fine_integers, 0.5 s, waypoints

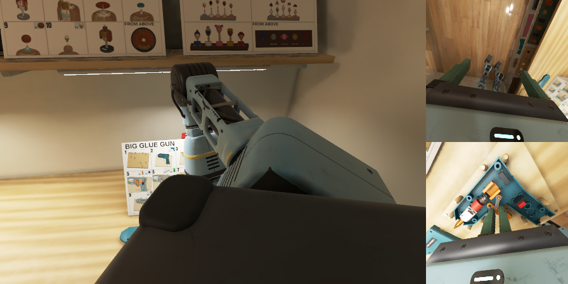R 188 -402 41, 0 0 -100, -100 6 0, 10. L 456 252 429, 0 -1 -100, 41 -91 1, 110. Base. Head -70 34. Camera 71 -84 661, 28 -78 -55, -94 -34 0
18833,-40169,4088,-21493,22841,14,959,45561,25194,42896,30660,6569,6,11000,0,0,0,-12262,5848

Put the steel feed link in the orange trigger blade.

18794,-40164,4065,-21496,22848,27,2459,45565,25192,42877,30662,6572,4,11000,-7,-3,1,-12252,5851
